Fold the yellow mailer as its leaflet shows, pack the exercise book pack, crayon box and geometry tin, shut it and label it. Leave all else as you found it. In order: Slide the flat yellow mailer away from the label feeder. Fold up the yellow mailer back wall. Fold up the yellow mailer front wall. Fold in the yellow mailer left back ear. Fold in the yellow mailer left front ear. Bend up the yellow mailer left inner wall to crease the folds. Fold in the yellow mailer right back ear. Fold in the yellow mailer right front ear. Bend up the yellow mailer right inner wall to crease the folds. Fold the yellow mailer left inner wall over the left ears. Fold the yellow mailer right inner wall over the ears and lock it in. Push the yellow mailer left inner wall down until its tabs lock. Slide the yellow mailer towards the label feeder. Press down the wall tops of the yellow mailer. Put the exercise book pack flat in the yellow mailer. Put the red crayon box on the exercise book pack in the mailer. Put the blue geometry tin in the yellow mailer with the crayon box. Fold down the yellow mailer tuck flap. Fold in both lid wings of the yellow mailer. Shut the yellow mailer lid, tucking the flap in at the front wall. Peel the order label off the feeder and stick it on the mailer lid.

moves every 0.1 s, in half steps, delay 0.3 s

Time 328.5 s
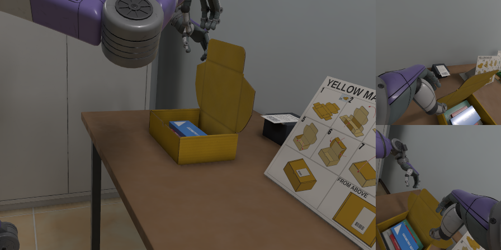C518 R510513505510597521569478569043t515517624i521576625m504575625r488576622e479512415 L512538572504567426403483480043t515482624i521424625m504424625r487424622e423511567

R555520537519526493500
R522514513
hold
hold
hold
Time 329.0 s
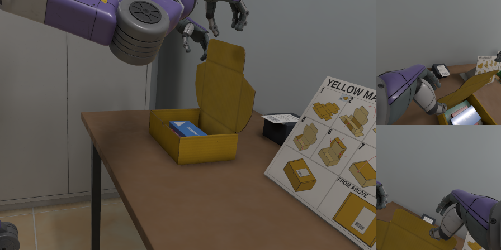C518 R529515523525591533586463536043t515518624i521576625m504576625r488576622e479514433 L512538573504567426403483480043t515482624i521424625m504424625r487424622e423511568

hold
R502502499
R502502499
hold
hold
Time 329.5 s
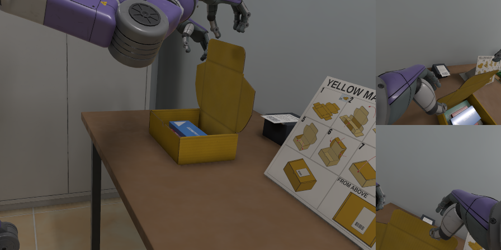C518 R530516523526591533586462535043t515518624i521576625m504576625r488576622e479515432 L512538573504567426403483480043t515482624i521424625m504424625r487424622e423511568

hold
R505528504500502500500t500505500i500495500m500496500r500495500
R509552509
R508560512t500505500i500495500m500496500r500494500
R506546508t500504500i500495500m500496500r500494500
R504530503t500504500i500495500m500496500r500494500
Rt500504500i500495500m500496500r500494500
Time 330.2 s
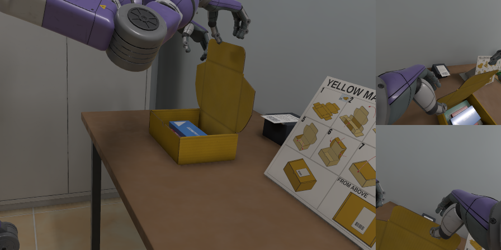C518 R531521524526591533586463535036t515521624i521572625m504573625r488572622e478518433 L512538573504567426403483480043t515482624i521424625m504424625r487424622e423511568

Rt500504500i500495500m500496500r500494500
R500500500t500504500i500495500m500496500r500494500
Rt500505500i500495500m500496500r500494500
Rt500505500i500495500m500496500r500494500
Rt499505500i500495500m500496500r500494500
